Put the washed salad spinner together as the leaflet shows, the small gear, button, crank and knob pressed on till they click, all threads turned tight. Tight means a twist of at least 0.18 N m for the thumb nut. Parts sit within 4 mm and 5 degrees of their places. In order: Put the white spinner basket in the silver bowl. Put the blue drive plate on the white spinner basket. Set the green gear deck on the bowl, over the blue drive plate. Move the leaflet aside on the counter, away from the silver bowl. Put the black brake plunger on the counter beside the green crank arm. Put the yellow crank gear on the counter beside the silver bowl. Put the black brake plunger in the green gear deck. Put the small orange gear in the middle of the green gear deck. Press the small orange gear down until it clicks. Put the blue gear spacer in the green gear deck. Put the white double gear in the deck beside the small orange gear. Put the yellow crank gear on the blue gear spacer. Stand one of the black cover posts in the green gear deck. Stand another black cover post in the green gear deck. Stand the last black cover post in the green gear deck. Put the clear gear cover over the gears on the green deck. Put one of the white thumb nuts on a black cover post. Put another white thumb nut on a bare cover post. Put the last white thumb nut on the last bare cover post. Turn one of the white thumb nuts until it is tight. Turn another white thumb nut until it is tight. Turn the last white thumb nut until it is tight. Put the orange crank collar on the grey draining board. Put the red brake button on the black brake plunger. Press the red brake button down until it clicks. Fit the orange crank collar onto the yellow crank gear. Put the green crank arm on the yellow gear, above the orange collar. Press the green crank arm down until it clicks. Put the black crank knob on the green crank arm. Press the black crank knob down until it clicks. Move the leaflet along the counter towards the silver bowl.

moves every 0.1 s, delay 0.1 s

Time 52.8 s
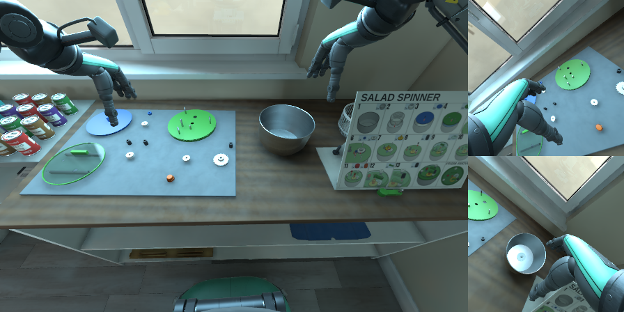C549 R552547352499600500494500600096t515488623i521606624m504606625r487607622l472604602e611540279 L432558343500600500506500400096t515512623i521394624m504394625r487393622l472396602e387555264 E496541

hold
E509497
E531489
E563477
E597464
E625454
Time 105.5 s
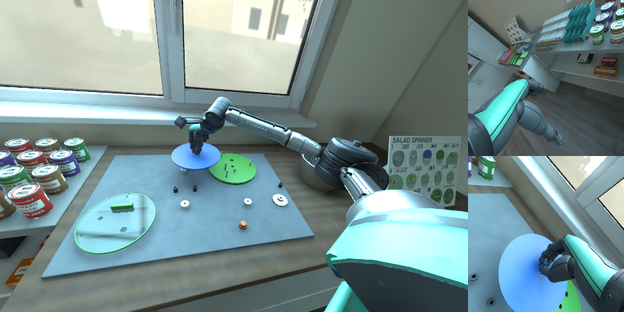C533 R477585387497600504444495583001t515538624i524556626m505553625r490542556l478542551e570545328 L369561221500600500593500463096t515512623i521394624m504394625r487393622l472396602e408567148 E461525

R559491505500502500500
R559491505
R558490505500502500500
R558491505499502500500
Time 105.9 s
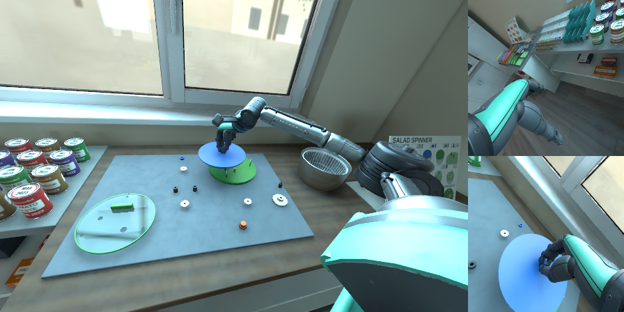C533 R502581389497600504446495584001t515538624i525555626m505553625r490543556l478542551e588541319 L369561221500600500593500463096t515512623i521394624m504394625r487393622l472396602e408567148 E461525

R558491505499502500500
R558491505499502500500t502516494i497492497m500492496
R558491505500502500500
R558491505500502500500
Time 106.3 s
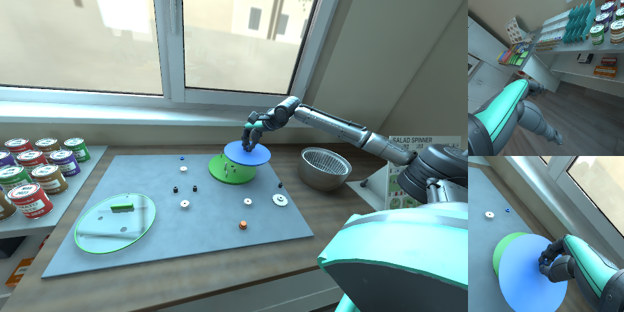C533 R526578391497600504449495586000t514539624i525555626m505553625r490543556l478542551e600535308 L369561221500600500593500463096t515512623i521394624m504394625r487393622l472396602e408567148 E461525

R559492505e517492477
R559492505500502499500e514495479
R558491505500502500500
R557491504499502500500
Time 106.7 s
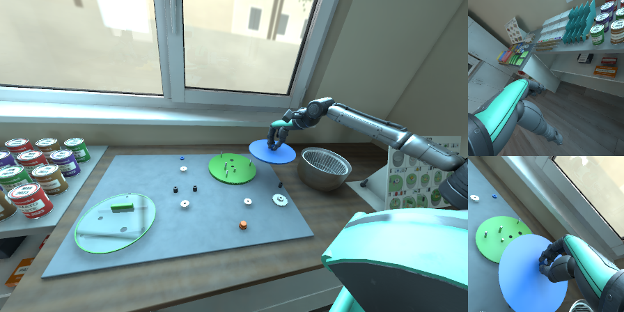C533 R550574394497600504451495587001t515539624i524556626m505553625r490543556l478542551e608530298 L369561221500600500593500463096t515512623i521394624m504394625r487393622l472396602e408567148 E461525

R558491505
R558492505500502500500
R558492505
R558493504500502499500
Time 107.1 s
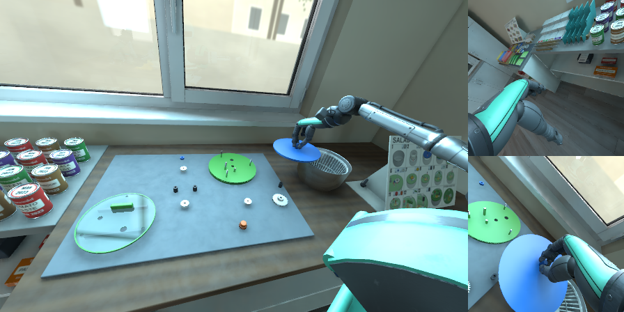C533 R574571396497600504453495588001t515539624i524556626m505553625r490543556l478542551e611528292 L369560221500600500593500463096t515512623i521394624m504394625r487393622l472396602e408567148 E461525

R556497504
R553501504500501500500
R545507504500501500500
R535512503
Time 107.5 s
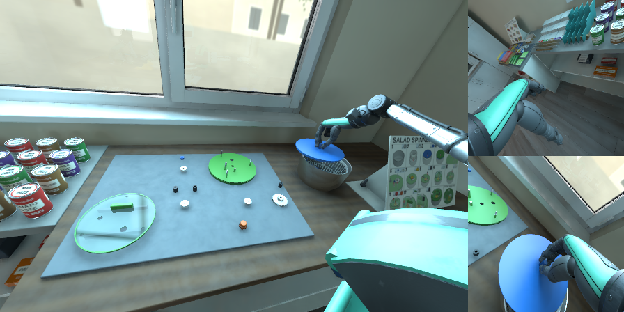C533 R597570398497600504455495589001t515539624i524556626m505553625r490543556l478542551e611529292 L369560221500600500593500463096t515512623i521394624m504394625r487393622l472396602e408567148 E461525

R521514502
R510513501
R503509500
hold
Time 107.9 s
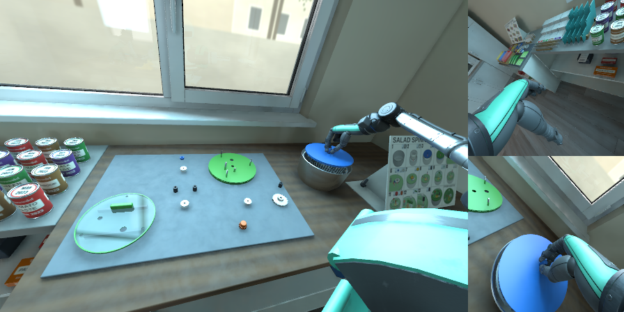C533 R608575399498600504455495589001t515539624i524556626m505553625r490543556l478542551e610530293 L369560221500600500593500463096t515512623i521394624m504394625r487393622l472396602e408567148 E461525

hold
hold
R500502500501500501500
R500505499501500502500t501516494i498491496m500494497
R501507499502500502500
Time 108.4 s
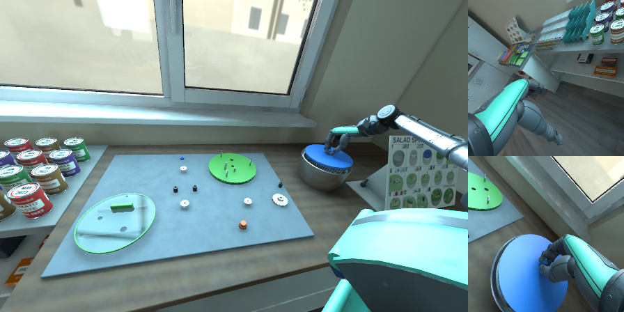C533 R608577399497600504455495589001t515539624i524556626m505553625r490543556l478542551e611531293 L369560221500600500593500463096t515512623i521394624m504394625r487393622l472396602e408567148 E461525

R501508499502500502500
R500507499501500502500
R500507499501500502500
R500507500
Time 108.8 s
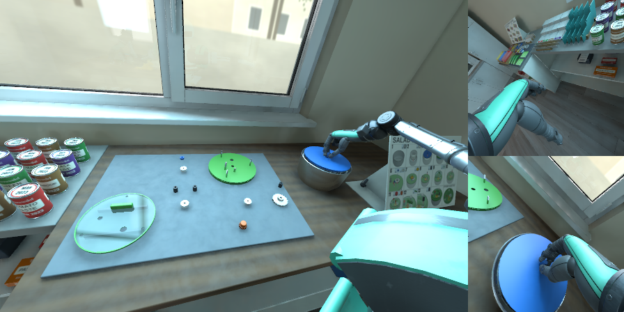C533 R608580399494600506455492589000t515539624i524556625m505553625r490543556l478542551e611531292 L369560221500600500593500463096t515512623i521394624m504394625r487393622l472396602e408567148 E461525

R500507500
R499507500
R500505500
R500503500
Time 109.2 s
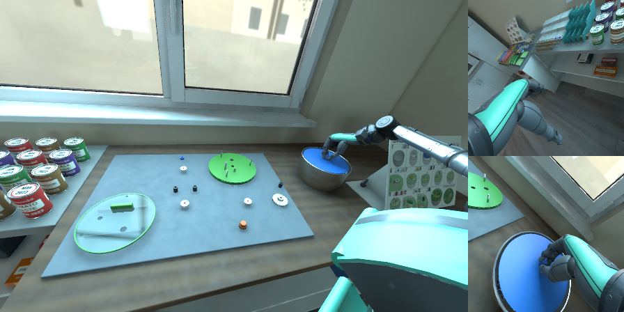C533 R608583399494600507455491589000t515539624i524556625m505553625r490543556l478542551e611532292 L369560221500600500593500463096t515512623i521394624m504394625r487393622l472396602e408567148 E461525

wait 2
R500500500
Rt500512496i498493498m500495498
Rt500504499i499498499m500498499
Rt500499500i500501500m500501500
Rt500499500i500501500m500501500
Rt500498500i500502500m500502500
Rt500498500i500502500m500502500
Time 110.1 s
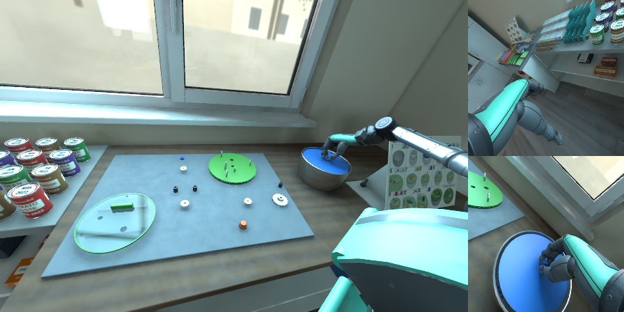C533 R608583399494600507455491589004t515537624i524558626m505554625r490543556l478542551e611532292 L369560221500600500593500463096t515512623i521394624m504394625r487393622l472396602e408567148 E461525

Rt500494500i500505500m500508500r500499501l500499501
Rt500489500i500511499m500516500r500497503
Rt500489500i499510499m501518499r500498506l501498505
Ri499506500m501510500l501499503
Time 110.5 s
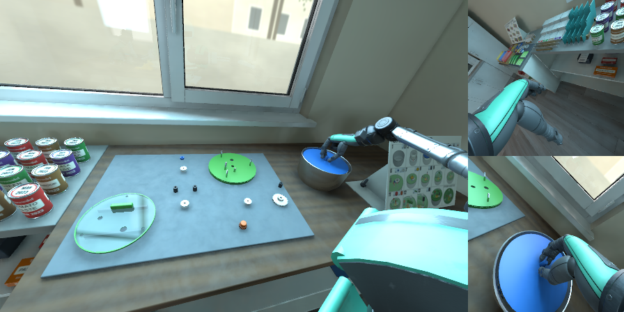C533 R608584399494600507455491589016t515532624i524563626m505562625r490541557l478541551e611532292 L369560221500600500593500463096t515512623i521394624m504394625r487393622l472396602e408567148 E461525

Rm501502500r500500503l501499506
Rm500497501r500500502
R500499500r500500502l500499504
R500496500r500500502l500500502
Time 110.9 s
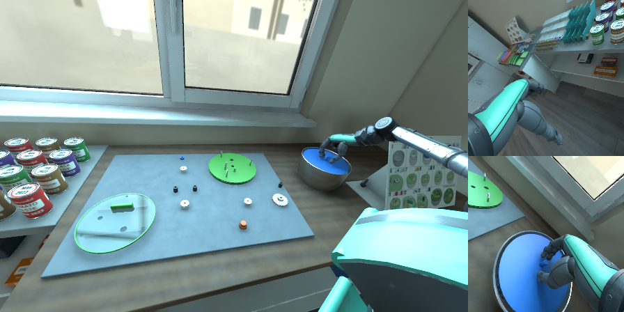C533 R608584399494600507455491589031t515524624i524569626m506571625r490540562l479540557e611532292 L369560221500600500593500463096t515512623i521394624m504394625r487393622l472396602e408567148 E461525

R500492499r500500502
R500486499r500500502
R500482500r500500502
R500480500
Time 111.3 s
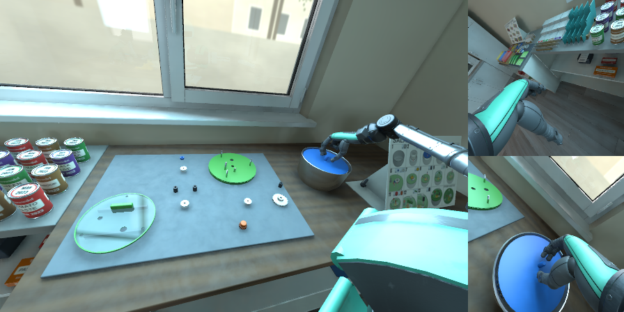C533 R608580398494600507455491589030t514524624i523569626m506569625r490540565l478539559e611531292 L369560221500600500593500463096t515512623i521394624m504394625r487393622l472396602e408567148 E461525

R500481500
R500488500
hold
hold
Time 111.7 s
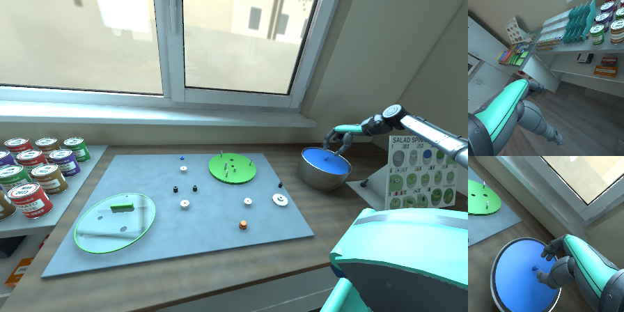C533 R608574398494600507455491589030t514524624i523569626m506569625r490540566l478539559e611530292 L369560221500600500593500463096t515512623i521394624m504394625r487393622l472396602e408567148 E461525

hold
R493496499500498500500t501495500i500506500m500506500
R485493498499495500500t501489500i500511500m500511500
R477495496499490499500t500484500i500516500m500516500
R472499495499485499500t500482500i500518500m500518500
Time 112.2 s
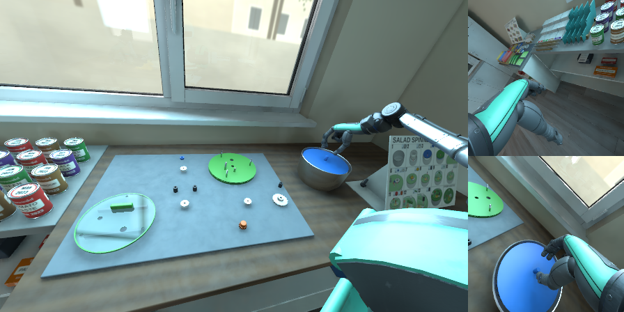C533 R605572398493600507453491588039t515520624i524574626m506574625r490540566l478539559e611530292 L369560221500600500593500463096t515512623i521394624m504394625r487393622l472396602e408567148 E461525

R472502496499482499500t500484500i500515500m500515500
R474503496499481500500
R476504496499481500500
R478504496499481499500
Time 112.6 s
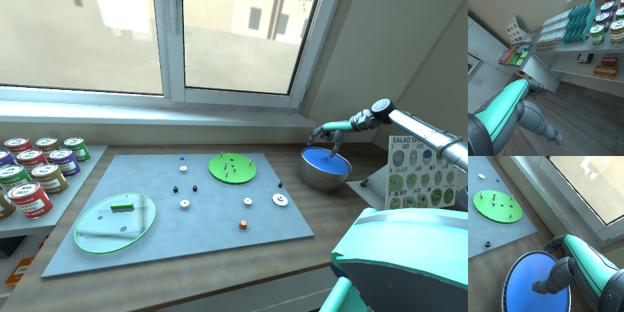C533 R594573396494600504433493574078t515501624i524593626m506593626r490540566l478539559e610531295 L369560221500600500593500463096t515512623i521394624m504394625r487393622l472396602e408567148 E461525

R479503497499481499500m500501500
R479503497499481499500
R480504497499481499500
R481504497499481498500
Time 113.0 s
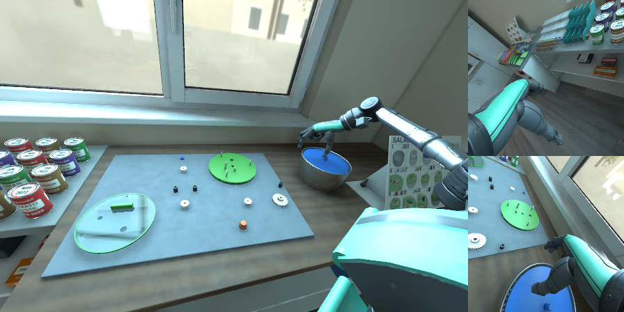C533 R585574395494600501416495553081t515499624i524594626m506595626r490540566l478539559e606533301 L369560221500600500593500463096t515512623i521394624m504394625r487393622l472396602e408567148 E461525

R482503497499482498500
R482503497499482499500
R482503497499481499500
R482503497499481498500
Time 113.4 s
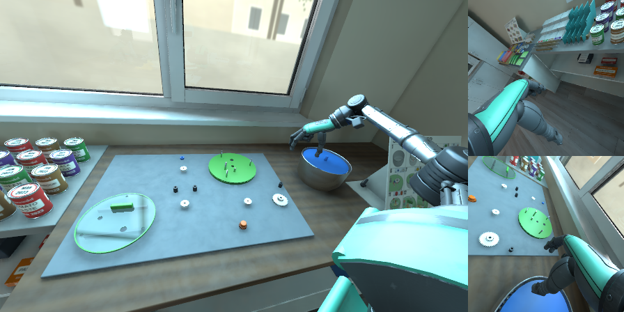C533 R577576393497600499404497529081t515499624i524594626m506595626r490540566l478539559e601534307 L369560221500600500593500463096t515512623i521394624m504394625r487393622l472396602e408567148 E461525

R483503497500481498500
R483503497500481499500
R483503497500481499500
R483503498500482498500
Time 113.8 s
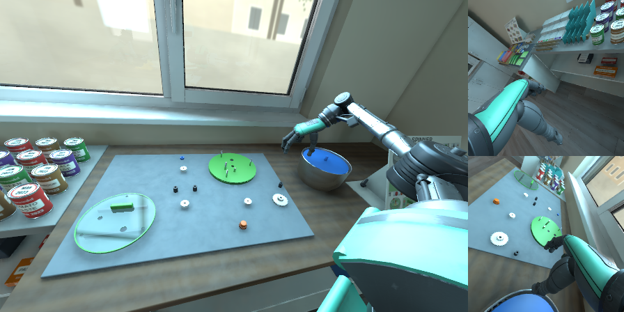C533 R570577392499600498400499502081t515499624i524594626m506595626r490540566l478539559e595536313 L369560221500600500593500463096t515512623i521394624m504394625r487393622l472396602e408567148 E461525

R483502497500482498500
R483502497500481498500e483498512
R484503497500481499500
R484502497500481499500
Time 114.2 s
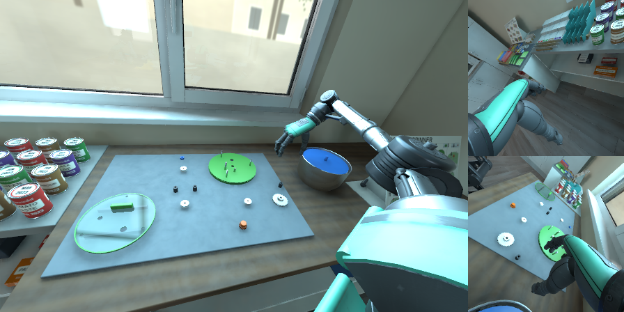C533 R563579391502600499403502475081t515499624i524594626m506595626r490540566l478539559e588537319 L369560221500600500593500463096t515512623i521394624m504394625r487393622l472396602e408567148 E461525

R484504497500482499500
R484503497501482498500
R484503497501481498500
R483502497501481499500
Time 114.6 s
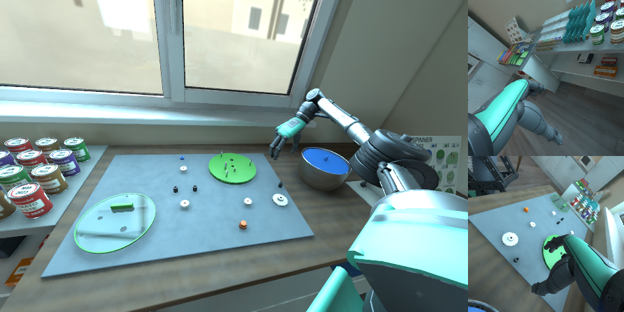C533 R557580390504600501413504450081t515499624i524594626m506595626r490540566l478539559e581537323 L369560221500600500593500463096t515512623i521394624m504394625r487393622l472396602e408567148 E461525

R483503497501481499500
R483503496501481499500
R483503496501481499500
R483503497501482499500
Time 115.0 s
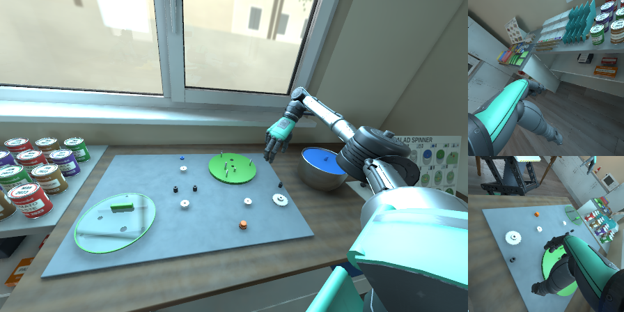C533 R550581388505600504430506429081t515499624i524594626m506595626r490540566l478539559e575537326 L369560221500600500593500463096t515512623i521394624m504394625r487393622l472396602e408567148 E461525

R483503497501482499500
R482503497501481499500
R482503496501481499500e488495504
R481503496501482500500e489492503
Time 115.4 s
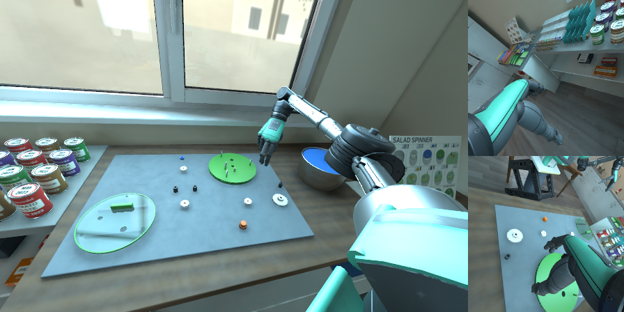C533 R543583387505600507452508413081t515499624i524594626m506595626r490540566l478539559e570537328 L369560221500600500593500463096t515512623i521394624m504394625r487393622l472396602e408567148 E461525

R481503496501482500500e489493503
R480504496501481500500e488496503
R480505496501481500500e489498502
R479504496501481500500e488498502
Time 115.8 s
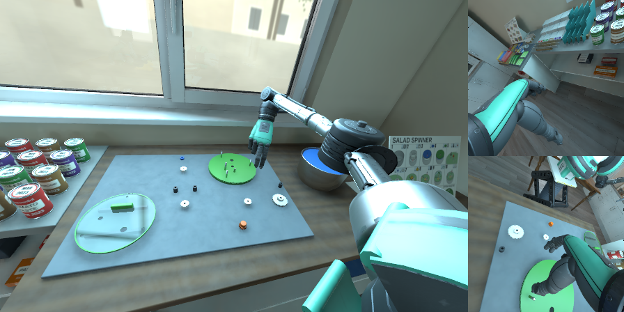C533 R535584386503599510477510403081t515499624i524594626m506595626r490540566l478539559e565535330 L369561221500600500593500463096t515512623i521394624m504394625r487393622l472396602e408567148 E461525

R478505496502482500500
R475505495502482500500
R474507495501482500500
R473509495501483500500
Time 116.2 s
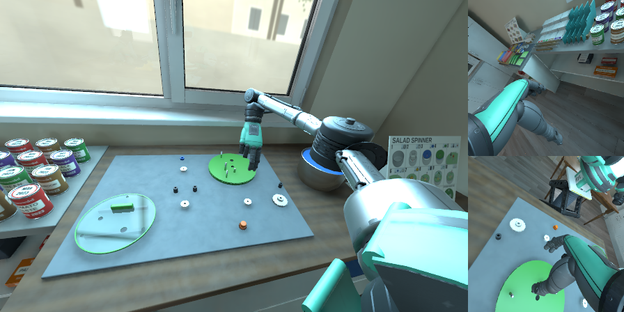C533 R525587384500599513503513401081t515499624i524594626m506595626r490540566l478539559e560535331 L369561221500600500593500463096t515512623i521394624m504394625r487393622l472396602e408567148 E461525

R478511496501488500500
R484510497501493500500
R492506499
hold
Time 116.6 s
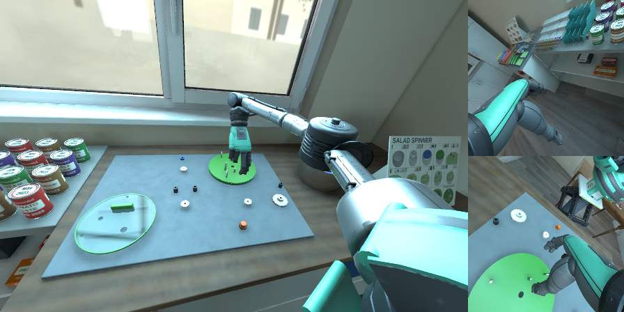C533 R516591382498599514521514403081t515499624i524594626m506595626r490540566l478539559e554536332 L369561221500600500593500463096t515512623i521394624m504394625r487393622l472396602e408567148 E461525

hold
hold
R500506500
R499513501
R499521501
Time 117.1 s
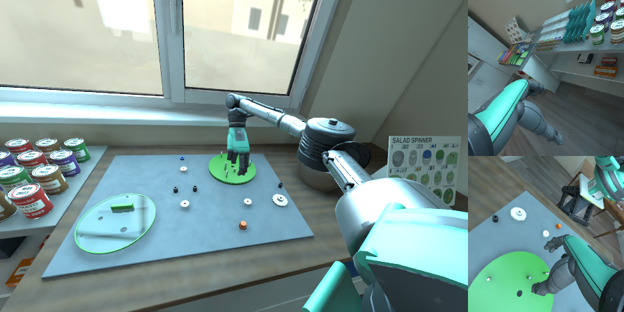C533 R515592382497599514522514403081t515499624i524594626m506595626r490540566l478539559e554537332 L369561221500600500593500463096t515512623i521394624m504394625r487393622l472396602e408567148 E461525

R499524501500501500500
R500524500
R500520500
R500514500
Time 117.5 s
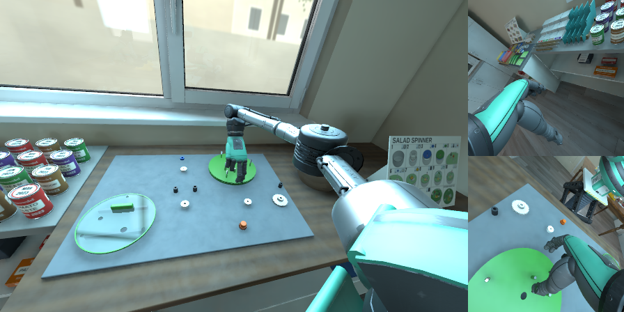C533 R514602383498599514521514403081t515499624i524594626m506595626r490540566l478539559e552541332 L369561221500600500593500463096t515512623i521394624m504394625r487393622l472396602e408567148 E461525

R500509500
R500504500
hold
hold
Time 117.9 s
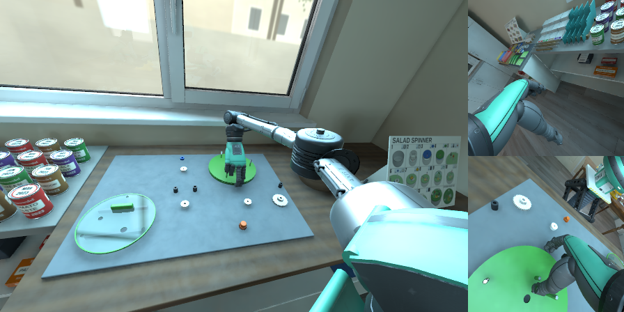C533 R514606383498599514521514403081t515499624i524594626m506595626r490540566l478539559e551543332 L369561221500600500593500463096t515512623i521394624m504394625r487393622l472396602e408567148 E461525

R501500500
Rt500503500i500499500m500498500
Rt500505500i500497500m500495500
Rt500505500
Rt500505500i500497500m500495500
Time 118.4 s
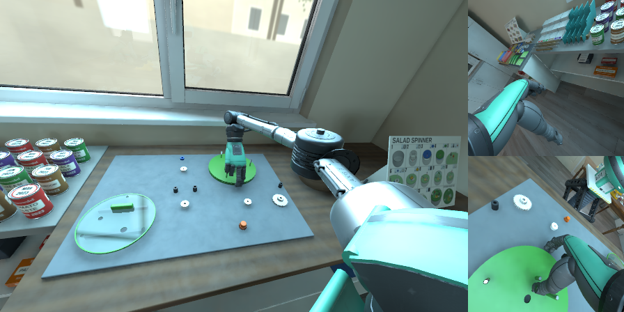C533 R515606383498599514521514403077t515501624i524593626m506593626r490540566l478539559e551543332 L369561221500600500593500463096t515512623i521394624m504394625r487393622l472396602e408567148 E461525

Rt500505500i500497500m500495500
Rt500505500i500497500m500495500
Rt499500500i500497500m500499500
Ri500497500
Ri500497500
Rt500505501i500501500m500498500
Rt501510500i500499500m500495499r500500497l501500498
Rt501510500i500498500
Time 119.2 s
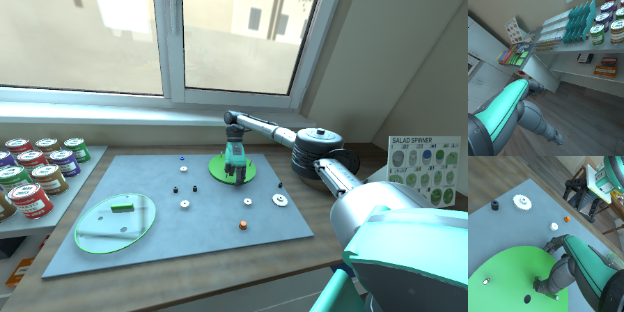C533 R515606383498599514521514403068t515505624i524588626m506588626r490540566l478539559e551543332 L369561221500600500593500463096t515512623i521394624m504394625r487393622l472396602e408567148 E461525

R500499500i500497500r500500497l501500497
R501496500r500500497
R501493500l500500498
R500488500r500500497l500500498e502492501
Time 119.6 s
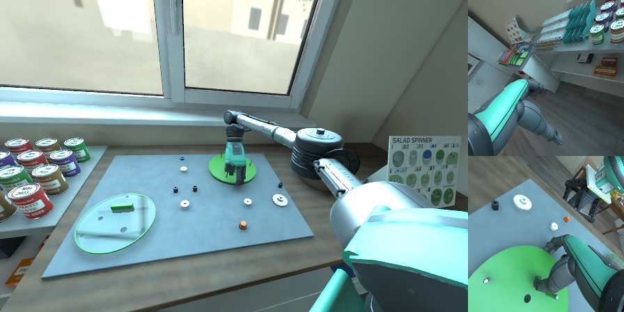C533 R515606383498599514521514403066t515507625i524588626m506588625r490540562l479540557e551543332 L369561221500600500593500463096t515512623i521394624m504394625r487393622l472396602e408567148 E461525

R500485499r500500497l500500498
R500482499
R500482500r500501498l500501498
R500488500
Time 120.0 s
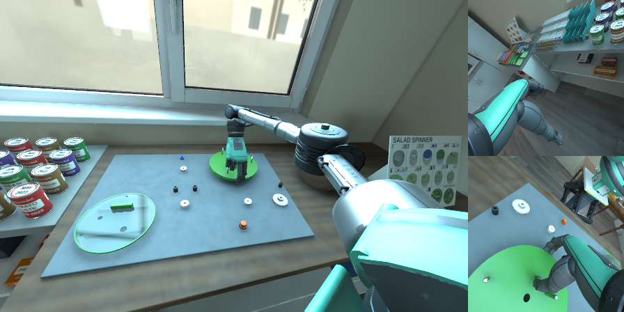C533 R515600383498599514521514403066t516507625i524589626m506588625r490540559l479540554e552539332 L369560221500600500593500463096t515512623i521394624m504394625r487393622l472396602e408567148 E461525

hold
Rt500507500r500501499l500501498
hold
R500498499
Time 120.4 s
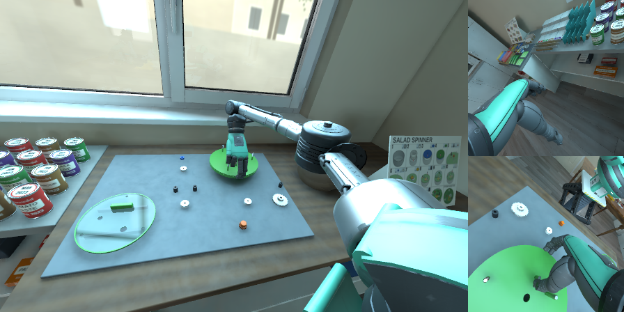C533 R515597383498599514521514403066t516507625i524589626m506588625r490541558l478541552e553538332 L369560221500600500593500463096t515512623i521394624m504394625r487393622l472396602e408567148 E461525

R503495497500504501500r500501499
R506492494501509501500
R507492493501517500500
R506493493500524500500
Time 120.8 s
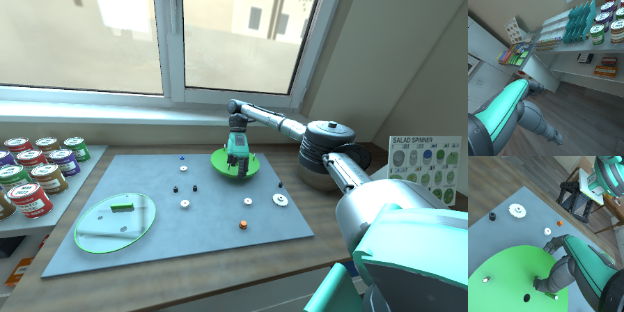C533 R516596382498599514515514402066t516507625i524589626m506588625r490542557l478541551e556538331 L369561221500600500593500463096t515512623i521394624m504394625r487393622l472396602e408567148 E461525

R506496494500527500500
R507497494501527500500
R507496494501527500500e526497493
R507495494500528501500e526496492
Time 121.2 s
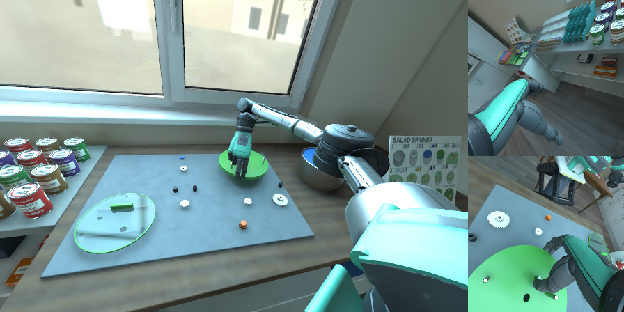C533 R519594379504599514480514403066t516507625i524589626m506588625r490542557l478541551e565538330 L369561221500600500593500463096t515512623i521394624m504394625r487393622l472396602e408567148 E461525

R506496493500528501500
R507497493501527500500
R507497494501527500500
R507497494500527500500
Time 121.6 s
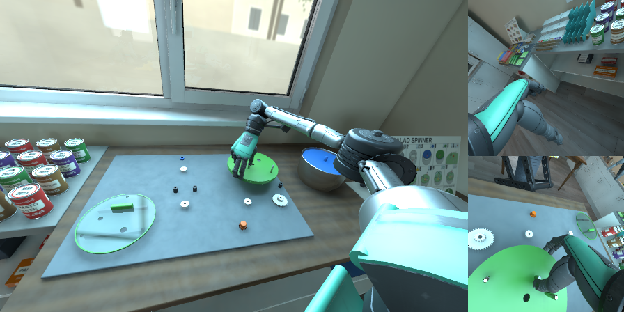C533 R521593376509599512444514418066t516507625i524589626m506588625r490542557l478541551e576538326 L368561221500600500593500463096t515512623i521394624m504394625r487393622l472396602e408567148 E461525

R508497493500527500500
R508496493500527500500
R508496494501528500500
R508497494501528500500
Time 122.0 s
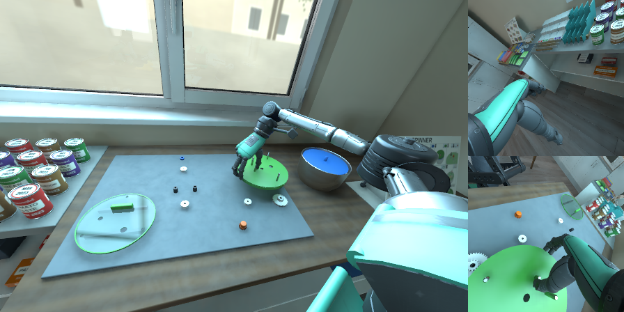C533 R525592374512599507417514446066t516507625i524589626m506588625r490542557l478541551e587537320 L369561221500600500593500463096t515512623i521394624m504394625r487393622l472396602e408567148 E461525

R509497493500527500500
R509497493500527500500
R509497493500527500500
R509496493500527500500
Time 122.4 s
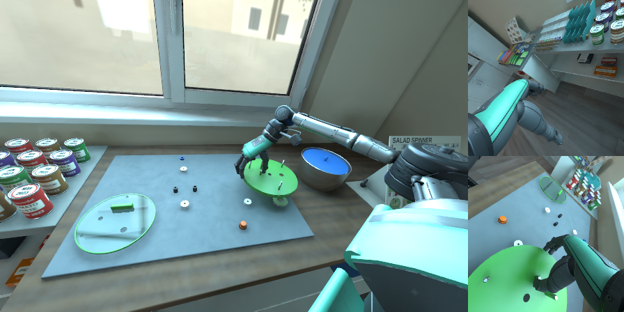C533 R528591371514599502403514483066t516507625i524589626m506588625r490542557l478541551e596536312 L369561221500600500593500463096t515512623i521394624m504394625r487393622l472396602e408567148 E461525

R510496493500527499500
R510497493500528499500
R510497493500528499500e516501481
R510497493500527500500t499507500r499501499
